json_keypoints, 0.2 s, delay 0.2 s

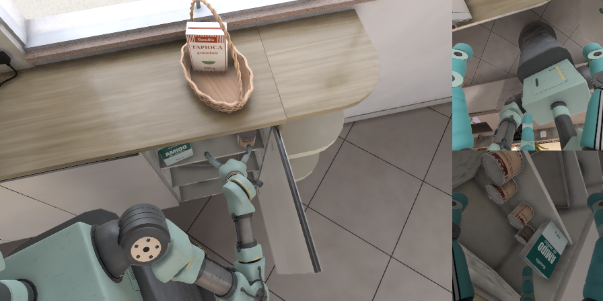R 216 -511 948, 63 -20 -75, -9 94 -33, 142, tips 0 -86 144, 74 43 144, -74 43 144. L 314 -19 1571, 0 0 -100, 0 -100 0, 142, tips 0 82 147, 71 -41 147, -71 -41 147. Camera -118 -344 1956, 35 -16 -92, -47 -88 -2
{"right": {"points": [141.0, -486.7, 1037.9, 223.4, -587.5, 974.3, 209.4, -435.0, 921.1], "thumb": [0.0, -86.1, 144.5], "index": [74.3, 43.1, 144.1], "middle": [-74.1, 42.7, 144.4]}, "left": {"points": [314.0, -19.3, 1691.5, 313.9, -100.3, 1571.4, 313.9, 61.8, 1571.5], "thumb": [0.0, 82.0, 146.6], "index": [71.1, -41.0, 146.5], "middle": [-71.1, -41.0, 146.5]}}

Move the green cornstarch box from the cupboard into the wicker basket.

{"right": {"points": [183.3, -420.5, 964.7, 252.5, -520.1, 885.6, 235.4, -365.0, 841.5], "thumb": [0.0, -86.0, 143.9], "index": [74.3, 43.2, 144.0], "middle": [-74.2, 42.7, 144.4]}, "left": {"points": [313.9, -19.1, 1691.5, 314.0, -100.2, 1571.5, 313.9, 61.9, 1571.4]}}
